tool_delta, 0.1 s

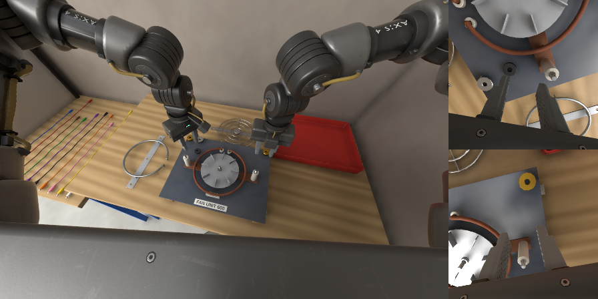R 134 414 281, 0 100 0, 97 0 -23, 36. L -120 419 320, 0 100 0, -75 1 -67, 36. Base. Head 3 55. Camera 583, 0 82 57, 100 0 0

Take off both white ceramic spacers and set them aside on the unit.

R453488497500499500500 L509520495500500557500 B500500500
